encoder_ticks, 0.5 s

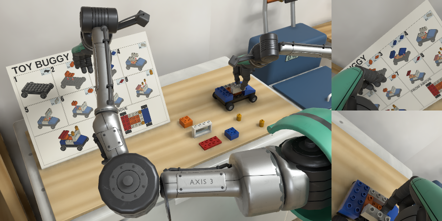R joints 79 30 -74 101 37 -90 69, 566 -67 91, 3 -7 -100, 99 -12 4, 3, tips 17 34 124, 18 58 125, 7 45 62, -10 43 56, -22 42 51. L joints 87 71 -49 93 76 -86 17, 541 407 284, 0 0 -100, -100 0 0, 96, tips 15 12 123, 21 -106 124, 4 -106 125, -13 -107 122, -28 -104 102. Torso joints 243. Base. Camera -209 610 759, 71 -36 -61, -47 -88 -3
2949,2393,1208,3197,2470,1019,2839,3,17,34,124,18,58,125,7,45,62,-10,43,56,-22,42,51,3038,2859,1490,3106,2916,1069,2241,96,15,12,123,21,-106,124,4,-106,125,-13,-107,122,-28,-104,102,243,0,0,2048

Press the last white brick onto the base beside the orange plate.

2943,2389,1205,3194,2462,1019,2847,0,21,57,115,20,34,114,7,45,62,-10,43,55,-22,42,50,3038,2859,1490,3106,2916,1069,2241,96,15,12,123,21,-106,124,4,-106,125,-13,-107,122,-28,-104,102,243,0,0,2048
